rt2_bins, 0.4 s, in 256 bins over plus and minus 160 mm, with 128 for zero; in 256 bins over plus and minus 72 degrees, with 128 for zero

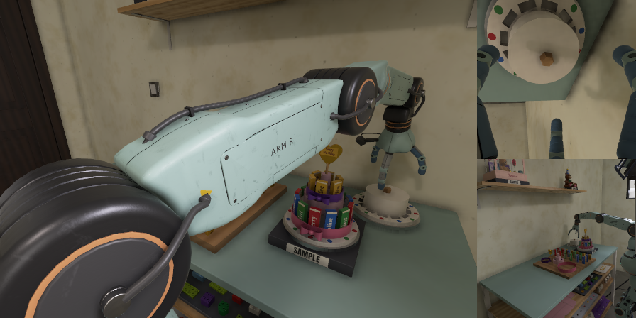R 752 -200 998, 29 -8 -95, 92 -24 30, 138, tips 0 -78 146, 66 39 146, -66 39 146. Base. Camera -73 -179 1286, 78 52 -34, 55 -83 0

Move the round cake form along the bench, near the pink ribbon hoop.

0 128 128 108 128 128 128 7 128 128 128 128 128 128 128 128 128 128 128 128
